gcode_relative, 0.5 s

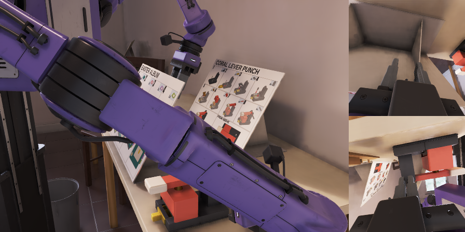R 493 -126 866, -48 82 -30, -86 -51 0, 7. L 326 197 993, -35 -20 -91, 50 -87 0, 37. Base. Camera 470 -656 1190, -15 94 -30, 99 16 -1

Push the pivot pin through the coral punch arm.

T1 G91 G1 X-5.6 Y10.1 Z0.0 A0.0 B0.0 C0.0 S0.5
